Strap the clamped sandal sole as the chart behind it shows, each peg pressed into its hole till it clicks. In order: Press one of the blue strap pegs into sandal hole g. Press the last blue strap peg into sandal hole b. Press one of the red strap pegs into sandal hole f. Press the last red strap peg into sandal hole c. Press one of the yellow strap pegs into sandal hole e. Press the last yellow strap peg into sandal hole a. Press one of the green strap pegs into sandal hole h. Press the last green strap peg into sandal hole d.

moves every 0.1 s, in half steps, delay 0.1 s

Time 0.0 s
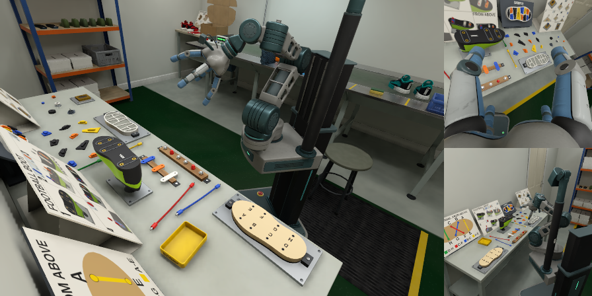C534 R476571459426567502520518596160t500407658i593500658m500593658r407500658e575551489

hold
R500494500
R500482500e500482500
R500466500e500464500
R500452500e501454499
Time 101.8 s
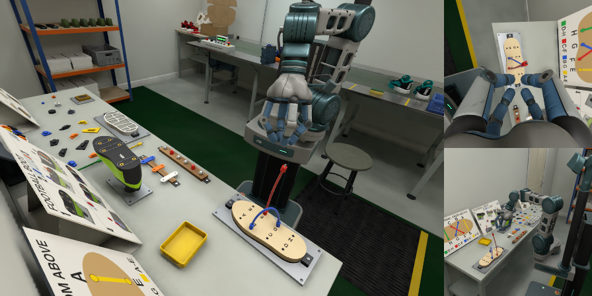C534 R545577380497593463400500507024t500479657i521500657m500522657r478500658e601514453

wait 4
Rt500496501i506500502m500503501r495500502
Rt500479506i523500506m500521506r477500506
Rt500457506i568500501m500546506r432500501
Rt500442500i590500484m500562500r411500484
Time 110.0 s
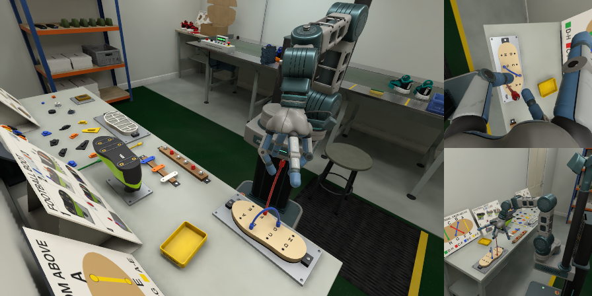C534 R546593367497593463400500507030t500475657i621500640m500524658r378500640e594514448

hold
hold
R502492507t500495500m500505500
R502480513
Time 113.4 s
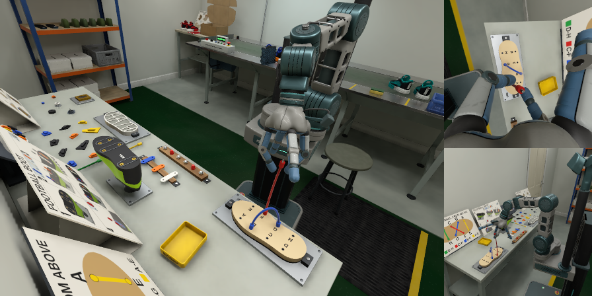C534 R545593370497593463400499507020t500481658i624500638m500520657r376500638e595514449

Rt500505500m500496500
Rt500505500m500495500
Rt500505500m500495500
Rt500505500m500495500
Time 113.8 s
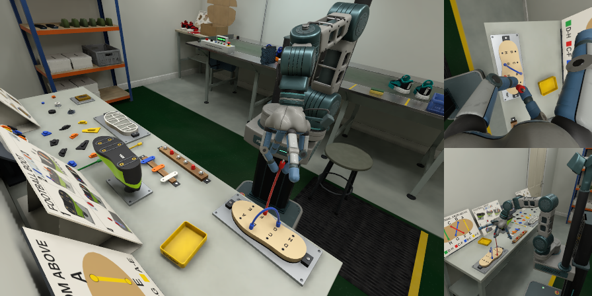C534 R545593370497593463400499507007t500488658i624500638m500514657r376500638e595514449

Rt500506500m500495500
Rt500502499
Rt500508496i498500502m500490495r501500501
Rt500512494i494500505m500485492r505500505
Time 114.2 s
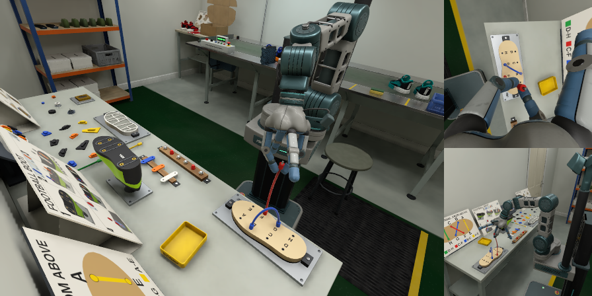C534 R545593370497593463400499507004t500490659i624500638m500513659r376500638e595514449

Rt500512494i493500506r507500506
Ri493500505r507500506
Ri493500505r507500505
Rt500512494i493500505m500485492r507500505
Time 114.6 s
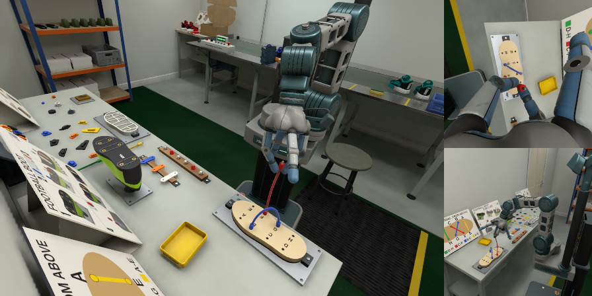C534 R545593370497593463400499507003t500490659i619500642m500512659r381500642e595514449

Ri493500505m500484492r507500505
R503502500t500513493i493500505m500483491r507500505
R500506489503498500500i493500504r507500505
R496512472506494500500i493500504r507500504
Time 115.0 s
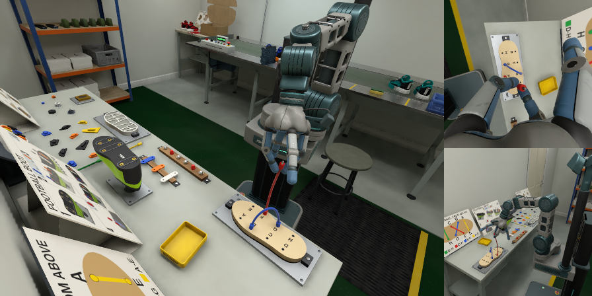C534 R546593370497593463400499507003t500490659i610500649m500512659r390500649e595514449

R492522452511492500500t500514493i493500504m500481490r504500502
R492530438517490499500t500516491i494500503m500479488
R493540434518486501500t500517490i495500503m500477486r503500502
R496548434520484502500t500519489i496500502m500475484r504500502e439540389
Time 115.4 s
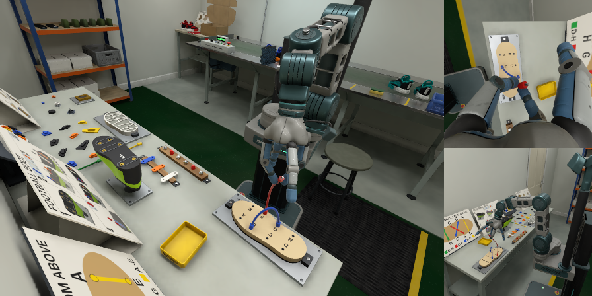C534 R544597360499596471400500501003t500490659i602500653m500512659r396500653e586515439

R496554442521484503500i497500502m500473483
R499558450521486503500r501500500
R497560465517488502500r502500501
R499562483514488502500r503500501
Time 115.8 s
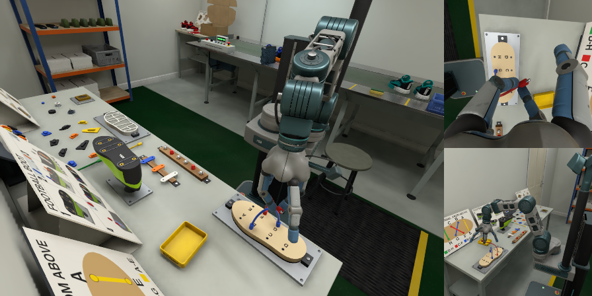C534 R542608347501599487401500490003t500490659i598500656m500512659r400500655e576522420

R501558501513490504500
R502554513510492504500
R502544518506494503500t500517490m500476486
R502534524t500512494i499500500m500483491r501500500
